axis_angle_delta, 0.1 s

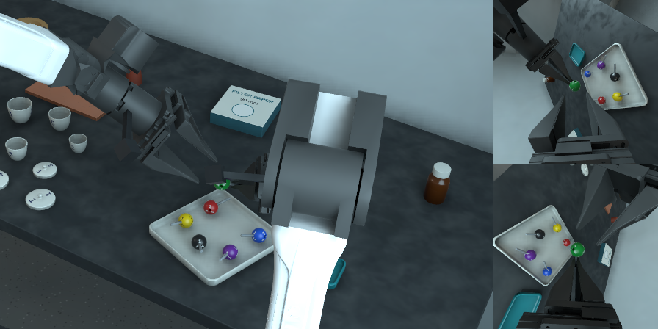R 482 -116 110, 50 56 -66, 69 20 69, 3. L 467 -64 135, 27 -75 -61, -42 48 -77, 38. Camera -386 -380 852, 76 22 -61, 34 -94 8

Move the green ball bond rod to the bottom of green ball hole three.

right gripper: 0.0
left position: 0.0 -0.2 -0.1; rotation: 0.57 0.36 -0.74 0.3
